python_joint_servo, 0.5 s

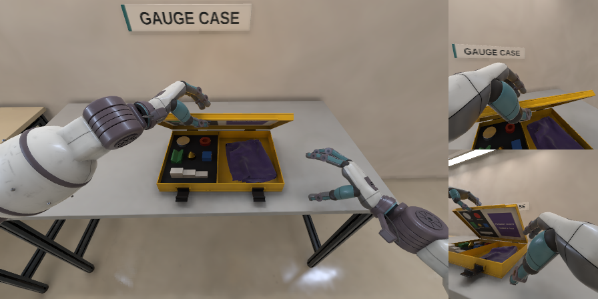R joints 0 58 3 123 -28 7 110, 583 -283 107, 49 68 -55, 75 1 66, 111, tips 21 -8 153, 30 123 155, 5 123 154. L joints 67 52 -43 130 30 -48 77, 694 63 269, 34 -64 -69, -90 -1 -43, 44, tips 21 -25 154, 30 -90 155, 6 -89 155. Torso joints 452. Base. Head 0 45. Camera 211 0 592, 71 0 -70, 0 -100 0
right.servo_j([0.005, 1.015, 0.054, 2.154, -0.485, 0.116, 1.916])
right.gripper.move(0.111)
right.move_thumb(0.021, -0.008, 0.153)
right.move_index(0.030, 0.123, 0.155)
right.move_middle(0.005, 0.123, 0.154)
left.servo_j([1.174, 0.904, -0.756, 2.261, 0.522, -0.840, 1.338])
left.gripper.move(0.044)
left.move_thumb(0.021, -0.025, 0.154)
left.move_index(0.030, -0.090, 0.155)
left.move_middle(0.006, -0.089, 0.155)
torso.move(0.452)
base.move(0.000, 0.000, 0.000)
head.move(0.000, 0.779)

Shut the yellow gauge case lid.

right.servo_j([0.006, 1.016, 0.052, 2.154, -0.485, 0.115, 1.916])
left.servo_j([0.744, 0.887, -0.658, 2.333, -0.006, -0.602, 1.422])
left.gripper.move(0.041)
left.move_thumb(0.021, -0.028, 0.153)
left.move_middle(0.006, -0.088, 0.155)
